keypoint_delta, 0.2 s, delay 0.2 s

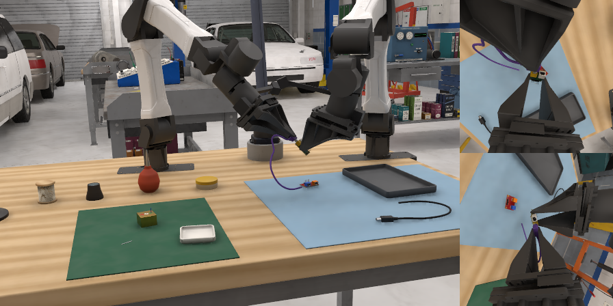R 123 219 1079, 63 69 -35, 62 -72 -31, 8. L 156 241 1075, -29 94 15, 44 -1 90, 24. Camera 341, -1 23 97, 100 3 0

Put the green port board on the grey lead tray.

R501503497506497502500503504 L500500500496499497500499505
